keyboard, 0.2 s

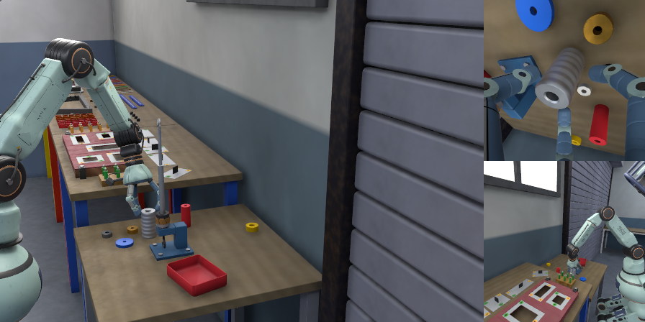R -312 667 1639, 23 92 -31, 43 19 88, 63, tips 0 -40 147, 34 19 146, -34 20 147. Base. Camera 753, 0 29 96, 100 0 0

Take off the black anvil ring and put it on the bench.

> d1 r27 x1
